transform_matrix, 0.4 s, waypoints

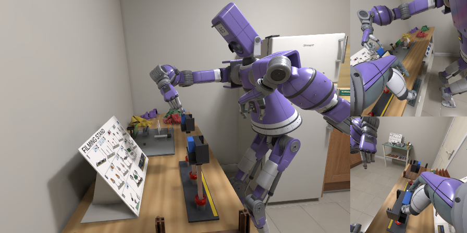R 500 112 1087, -41 9 -91, 22 98 0, 22, tips 15 21 124, 16 71 125, 6 44 64, -10 42 56. L 261 290 1071, -22 -13 -97, -50 87 0, 29, tips 15 -16 124, 15 -78 125, 7 -43 74, -10 -40 66. Base. Camera 738 926 1283, -24 -94 -25, -96 26 -6
right matrix: -0.884 0.219 -0.412 0.500 0.199 0.976 0.091 0.112 0.422 -0.001 -0.906 1.087; gripper: 0.022; thumb: 0.015 0.021 0.124; index: 0.016 0.071 0.125; middle: 0.006 0.044 0.064; ring: -0.010 0.042 0.056
left matrix: -0.838 -0.499 -0.221 0.261 -0.481 0.867 -0.133 0.290 0.258 -0.005 -0.966 1.071; gripper: 0.029; thumb: 0.015 -0.016 0.124; index: 0.015 -0.078 0.125; middle: 0.007 -0.043 0.074; ring: -0.010 -0.040 0.066
base: 0.000 0.000 0.000

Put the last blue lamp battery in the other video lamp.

right matrix: -0.884 0.219 -0.412 0.500 0.199 0.976 0.091 0.112 0.422 -0.001 -0.907 1.079; gripper: 0.006; thumb: 0.016 0.034 0.122; index: 0.017 0.059 0.123
left thumb: 0.014 -0.015 0.124; ring: -0.010 -0.040 0.065
